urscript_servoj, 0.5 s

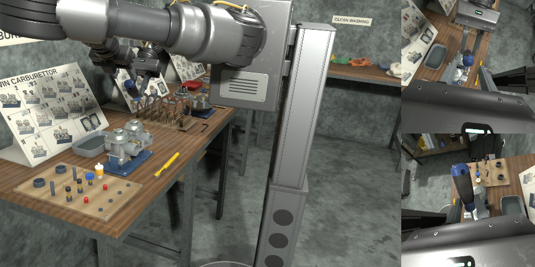R joints 89 33 -95 127 -41 -6 -90, 410 -4 1105, 1 70 -71, 100 0 0, 30. L joints 102 46 -97 132 -40 9 92, 411 80 1179, -1 -71 -70, -100 1 1, 50. Torso joints 851. Base. Camera -19 987 1428, 18 -90 -40, -97 -23 6
servoj([1.5533, 0.5695, -1.6656, 2.2193, -0.7131, -0.1124, -1.5703]) # right
rq_move(186) # right
servoj([1.7814, 0.7989, -1.6876, 2.2969, -0.7021, 0.1554, 1.6108]) # left
rq_move(139) # left
set_torso([0.851])
set_base([0.000, 0.000, 0.0000])

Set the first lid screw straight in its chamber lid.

servoj([1.5502, 0.5732, -1.6631, 2.2163, -0.7075, -0.1055, -1.5738]) # right
rq_move(254) # right
servoj([1.6770, 0.6501, -1.7463, 2.2556, -0.6421, -0.0148, 1.5856]) # left
set_base([0.000, 0.000, -0.0004])
